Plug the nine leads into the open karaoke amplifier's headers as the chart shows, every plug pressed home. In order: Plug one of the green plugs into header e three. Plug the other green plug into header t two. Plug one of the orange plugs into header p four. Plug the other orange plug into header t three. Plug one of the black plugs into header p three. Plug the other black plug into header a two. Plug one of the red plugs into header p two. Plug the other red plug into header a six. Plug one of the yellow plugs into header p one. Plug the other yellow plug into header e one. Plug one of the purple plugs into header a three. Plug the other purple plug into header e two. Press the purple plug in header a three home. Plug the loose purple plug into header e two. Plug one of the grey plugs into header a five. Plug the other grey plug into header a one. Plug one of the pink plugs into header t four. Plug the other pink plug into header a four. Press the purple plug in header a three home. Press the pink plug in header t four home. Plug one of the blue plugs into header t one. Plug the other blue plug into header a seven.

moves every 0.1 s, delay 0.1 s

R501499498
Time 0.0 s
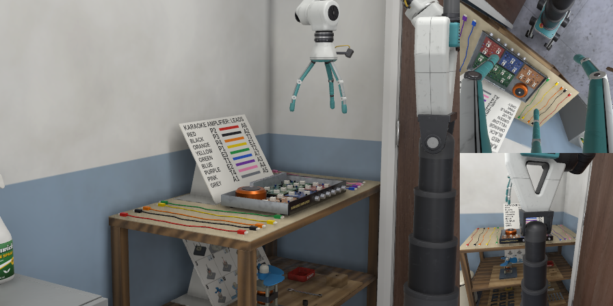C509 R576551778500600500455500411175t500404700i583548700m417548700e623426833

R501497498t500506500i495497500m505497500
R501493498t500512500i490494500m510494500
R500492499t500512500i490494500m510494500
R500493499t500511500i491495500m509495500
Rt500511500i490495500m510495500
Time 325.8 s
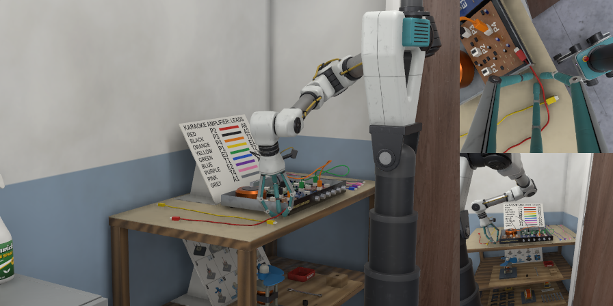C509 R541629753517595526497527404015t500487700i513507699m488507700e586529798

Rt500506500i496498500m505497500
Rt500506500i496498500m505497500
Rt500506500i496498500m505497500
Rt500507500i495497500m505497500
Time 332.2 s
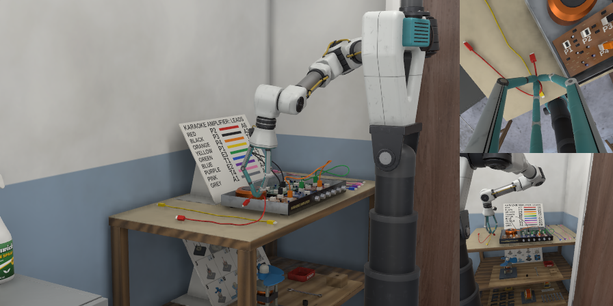C509 R523613755488599508599513492000t500497701i507506700m495503701e596511807

hold
hold
hold
hold
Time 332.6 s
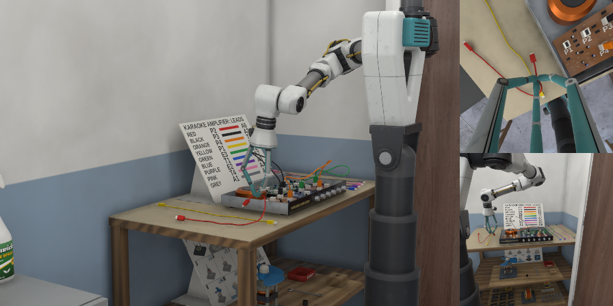C509 R523613755488599508599513492000t500497701i507506700m495503701e596511807

hold
hold
hold
hold
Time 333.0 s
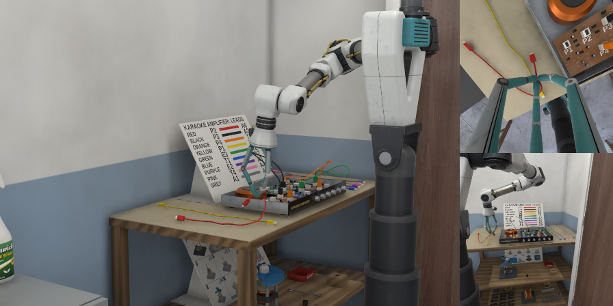C509 R523613755488599508599513492000t500497701i507506700m495503701e596511807

hold
hold
hold
hold
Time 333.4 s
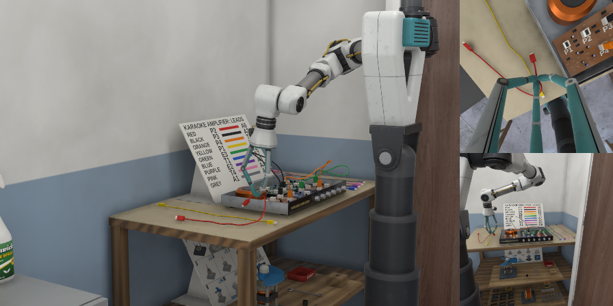C509 R523613755488599508599513492000t500497701i507506700m495503701e596511807

hold
hold
hold
hold
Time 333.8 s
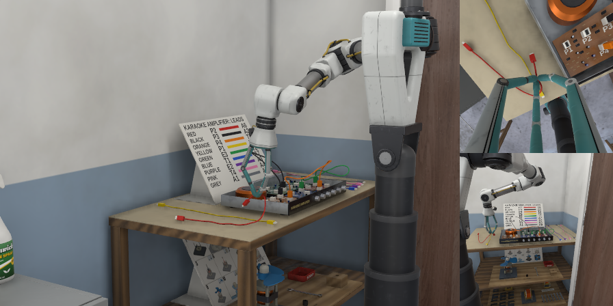C509 R523613755488599508599513492000t500497701i507506700m495503701e596511807

hold
hold
hold
hold
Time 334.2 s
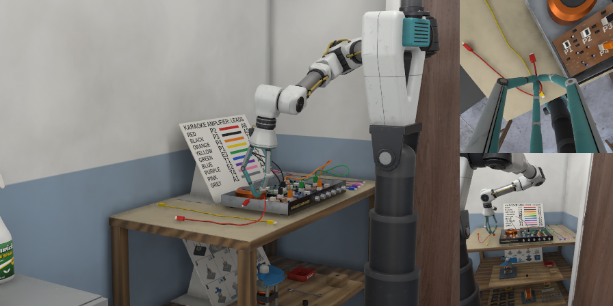C509 R523613755488599508599513492000t500497701i507506700m495503701e596511807

hold
hold
hold
hold
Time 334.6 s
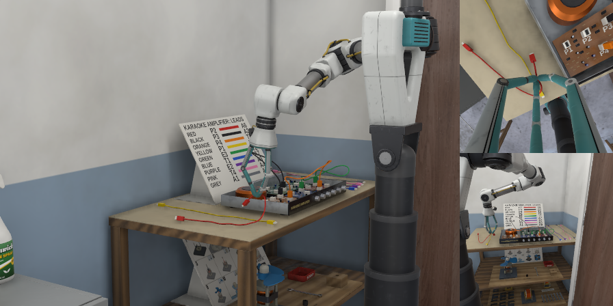C509 R523613755488599508599513492000t500497701i507506700m495503701e596511807

hold
hold
hold
hold
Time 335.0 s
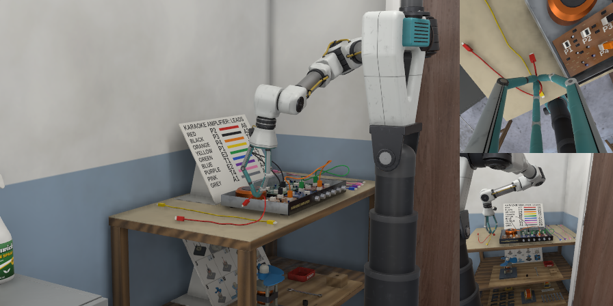C509 R523613755488599508599513492000t500497701i507506700m495503701e596511807

hold
hold
hold
hold
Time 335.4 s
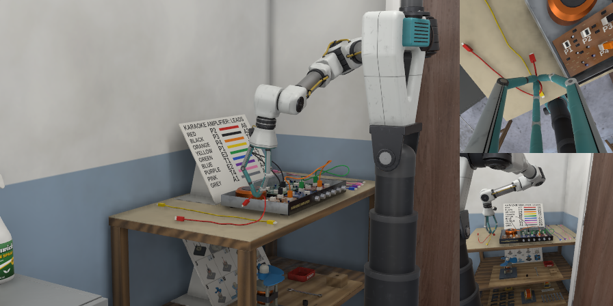C509 R523613755488599508599513492000t500497701i507506700m495503701e596511807

hold
hold
hold
hold
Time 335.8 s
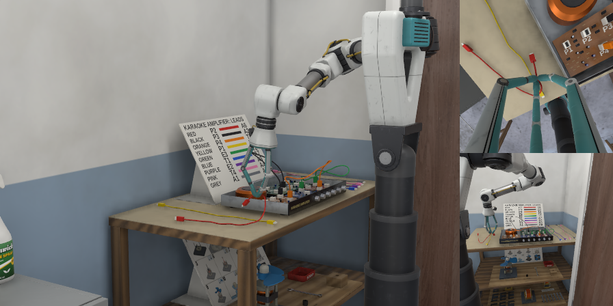C509 R523613755488599508599513492000t500497701i507506700m495503701e596511807

hold
hold
hold
hold
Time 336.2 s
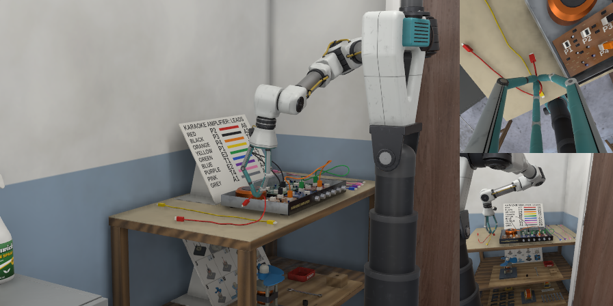C509 R523613755488599508599513492000t500497701i507506700m495503701e596511807

hold
hold
R500500498
R500507498
R500515497
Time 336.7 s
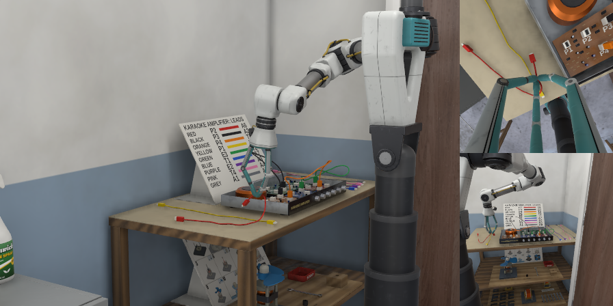C509 R523613755488599508599513492000t500497701i507506700m495503701e596511807

R499522497
R499526496
R499527496
R499525496
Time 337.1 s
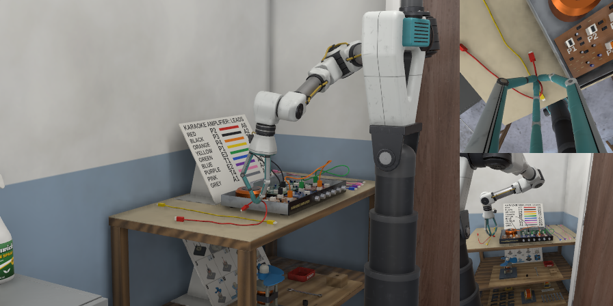C509 R523620754488599508599512492000t500497701i507506700m495503701e594515806

R500522497
R500518498
R500513499
R500509499m518490492
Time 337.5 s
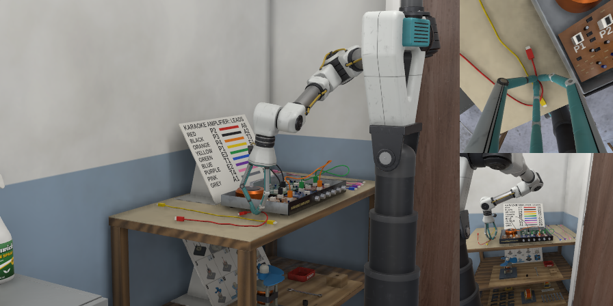C509 R523628754488599508599512492000t500497701i507506700m495503701e593520805

Rt500508496i490492495m511494495
Rt500494498i501498497m498501497
Rt500486499i509503499m490506499
Rt500485500i510504500m488508500
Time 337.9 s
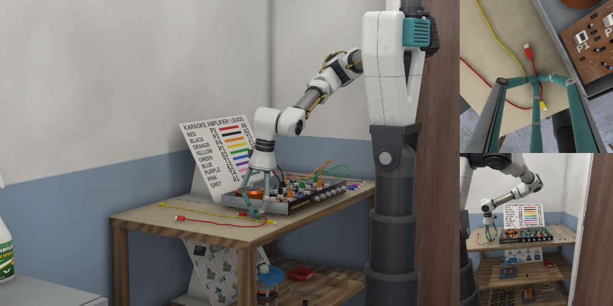C509 R523630754488599508599513492001t500495700i508506700m495502700e593521804

Rm490507501
Rt500497500i503501500m497502500
hold
R500498499t500501500i499500500
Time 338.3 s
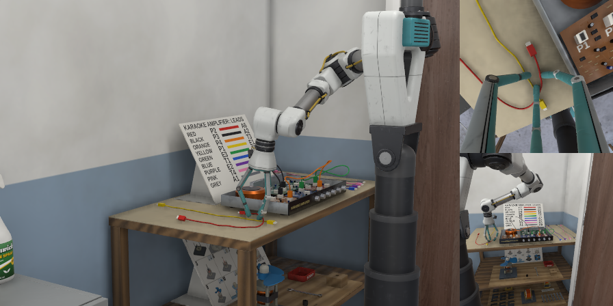C509 R523630754488599508599513492027t500480700i517509700m483510699e593521804

R500494499
R500488499
R500480500
R498475502500501500500t500501500
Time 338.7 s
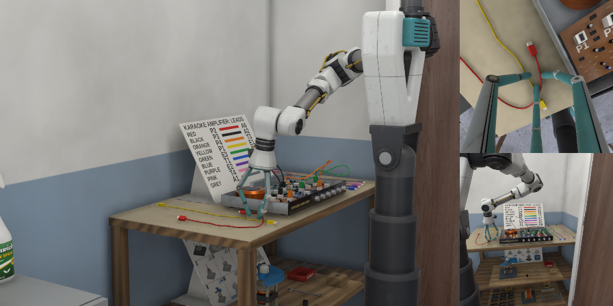C509 R523629754488599508599513492026t500481700i516509700m483510699e593521805

R496479506499508500500m501499500
R494487510499517500500
R492494513498524500500
R491497514498527500500
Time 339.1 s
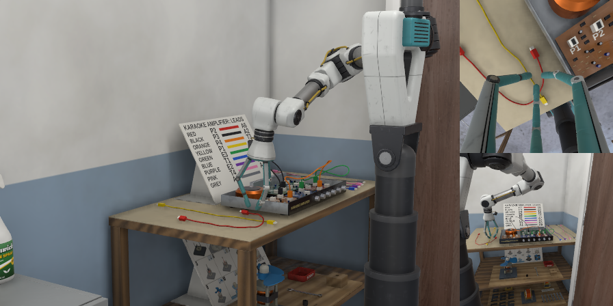C509 R522623756488599508598513485024t500482700i516509700m484509699e594517806

R491498515498527501500
R492498514498527501500
R492498515498528501500e503501501
R492497515498528501500
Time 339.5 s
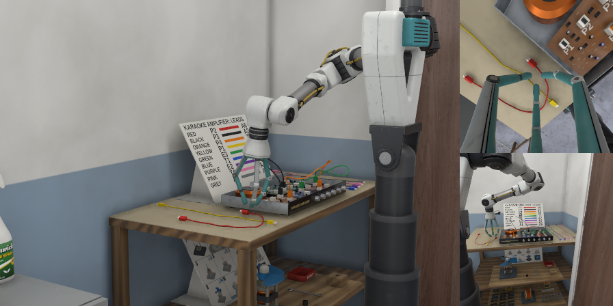C509 R519622761490599508589512456024t500482700i516509700m484509699e595519806

R491497515498528500500
R492498514498526500500
R494498510499519500500
hold
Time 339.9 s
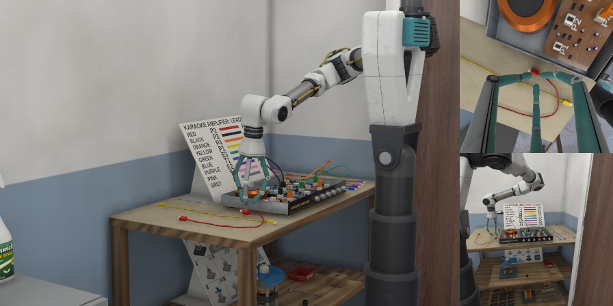C509 R516622766492599508571511430024t500482700i516509700m484509699e595519806

hold
hold
hold
hold
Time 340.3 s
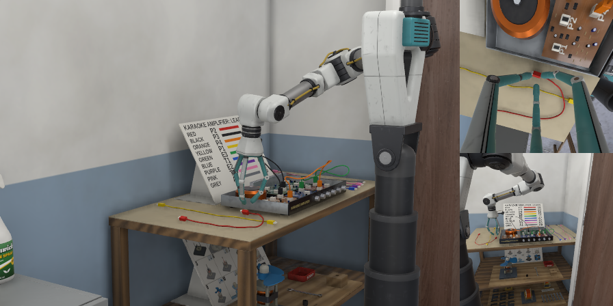C509 R516621768493599509564511424024t500482700i516509700m484509699e595520806

hold
R500503498500494501500
R500508498501489502500
R500512498502484503500
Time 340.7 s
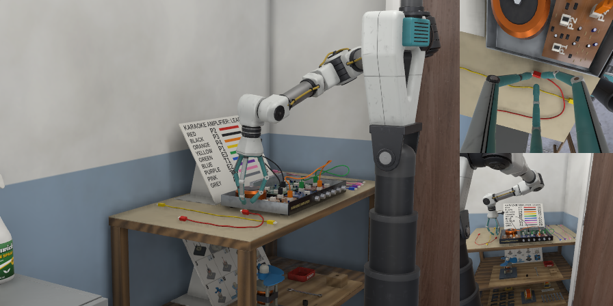C509 R516622768493599509565511425024t500482700i516509700m484509699e595520806

R500513498502484504500
R500512497501488503500
R499510496
R497507495
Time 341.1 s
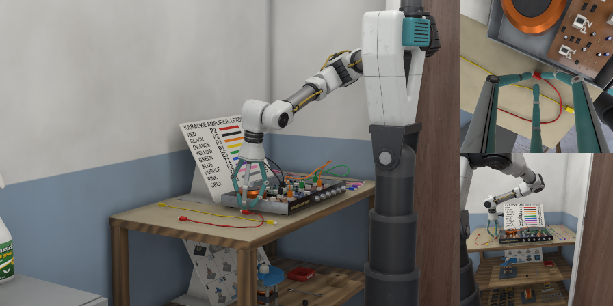C509 R515626767488599509576515437024t500482700i516509700m484509699e597522806

R496505494
R496503493
R497502493
hold
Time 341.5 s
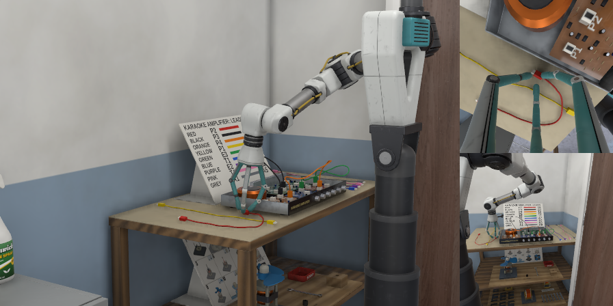C509 R514628766487599508577515438024t500482700i516509699m484509699e596523805

Ri498499500
R499500498
hold
Ri497499500
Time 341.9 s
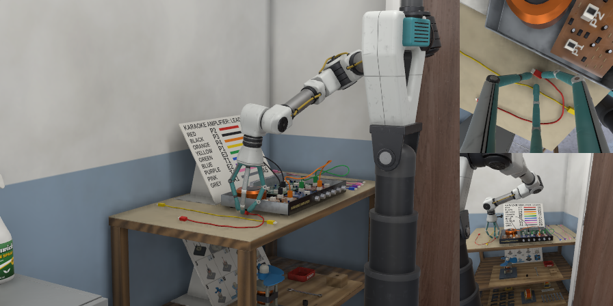C509 R514628765488599508577515438025t500482700i517509700m484509699e595523804

hold
hold
hold
hold
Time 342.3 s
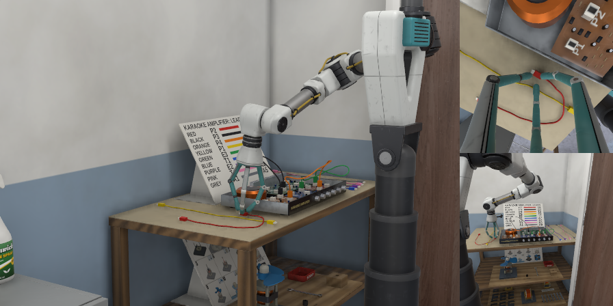C509 R513628765488599508577515438023t500482700i514509699m484509699e594523804

Ri501499500
hold
Ri502499501
R500499502
R501498504
R502499506i503499501
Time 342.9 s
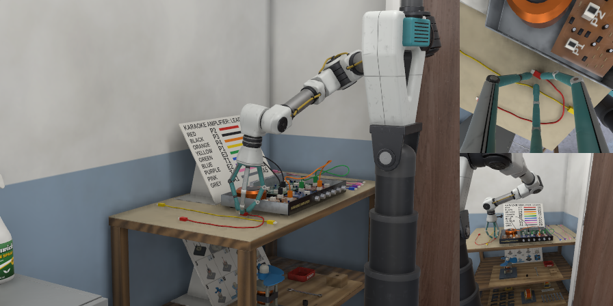C509 R513628765488599508577515438023t500482700i514509699m484509699e595523804

R503501505
R502503502
R502505500i500501500
R501505499
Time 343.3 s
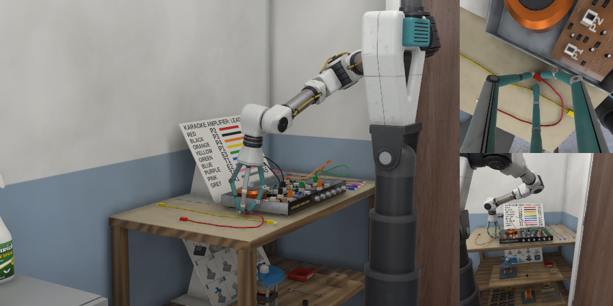C509 R514629767487599508577515438024t500482700i516508700m484509699e596523805

R500505499i499501499
R500503498
hold
hold
